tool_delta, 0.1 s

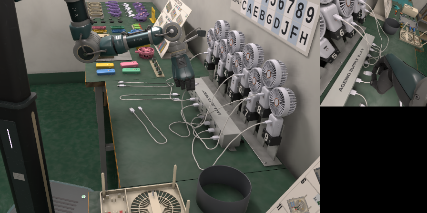R 142 555 1094, 27 93 25, 15 22 -96, 0, tips 14 38 107, 19 51 108, 6 44 70, -10 41 62, -21 39 56. Base. Camera 1470, 2 51 86, 100 -4 0

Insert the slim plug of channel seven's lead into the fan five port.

R460496500504493473501t504506497i501495497m500500499r500500499l501500499 B500500500
